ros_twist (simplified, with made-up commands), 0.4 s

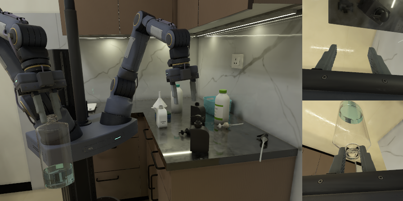R 339 -269 254, 35 0 -94, 0 100 0, 26. L 473 165 241, 13 2 -99, 54 83 9, 60. Base. Camera 893 -457 411, -67 70 -22, 73 69 -3

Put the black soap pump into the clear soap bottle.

right_twist: {linear: {x: 0.000, y: 0.001, z: 0.000}, angular: {x: 0.00, y: 0.00, z: 0.00}}
right_gripper: {position: 0.000}
left_twist: {linear: {x: 0.102, y: 0.238, z: -0.054}, angular: {x: 0.13, y: -0.15, z: -0.61}}
left_gripper: {position: 0.060}
cmd_vel: {linear: {x: 0.000, y: 0.000}, angular: {z: 0.000}}
